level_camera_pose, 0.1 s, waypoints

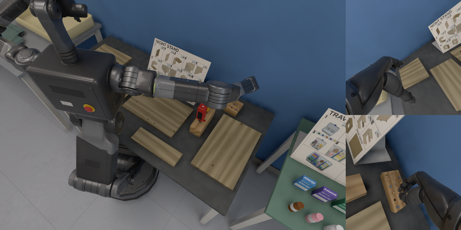R 357 914 753, -2 100 -9, -3 8 100, 0, tips 15 41 123, 24 55 125, 6 54 124, -10 42 58, -22 41 53. L -550 601 998, 0 100 0, -55 0 -84, 96, tips 15 12 123, 21 -106 124, 4 -106 125, -13 -107 122, -28 -104 102. Base. Camera 1050, 0 83 56, 100 0 0
R589729438498600491497508600000t500500500i500500500m500500500r500500500l500500500 L363650499500600500445500416096t500500500i500500500m500500500r500500500l500500500 B500500500

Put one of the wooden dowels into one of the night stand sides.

R575714445491595469499531595000t501504499i499498499m500499499r501498501l500500501 L362650500500600502445501417096 B501499501
